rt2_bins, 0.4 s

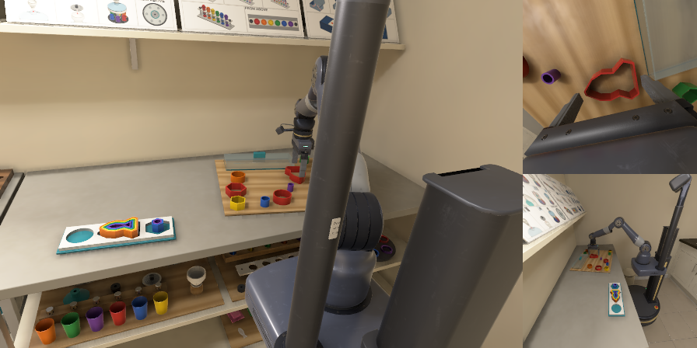R 608 -206 55, 1 0 -100, 97 -26 1, 110. Base. Camera -360 388 558, 82 -37 -44, -38 -92 7

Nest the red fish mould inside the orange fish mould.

0 129 129 119 128 128 128 0 128 128 128
